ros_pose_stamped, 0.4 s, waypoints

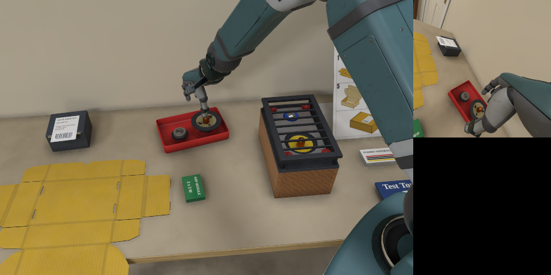R 658 -160 223, 1 0 -100, 96 -28 1, 48, tips 15 4 124, 15 89 125, 7 44 74. Base. Camera 110 386 839, 49 -53 -69, -75 -66 -3
pose: {position: {x: 0.6585, y: -0.1598, z: 0.2230}, orientation: {x: 0.801, y: 0.598, z: 0.003, w: 0.002}}
gripper: {position: 0.0476}
thumb: {thumb_x: 0.0152, thumb_y: 0.0039, thumb_z: 0.1243}
index: {index_x: 0.0150, index_y: 0.0892, index_z: 0.1253}
middle: {middle_x: 0.0066, middle_y: 0.0439, middle_z: 0.0739}
base: {forward: 0.0000, left: 0.0000, turn_left: 0.000}

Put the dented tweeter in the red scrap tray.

pose: {position: {x: 0.6561, y: -0.1592, z: 0.2205}, orientation: {x: 0.798, y: 0.602, z: 0.000, w: 0.001}}
gripper: {position: 0.0477}
thumb: {thumb_x: 0.0151, thumb_y: 0.0038, thumb_z: 0.1242}
index: {index_x: 0.0150, index_y: 0.0894, index_z: 0.1253}
middle: {middle_x: 0.0066, middle_y: 0.0440, middle_z: 0.0735}
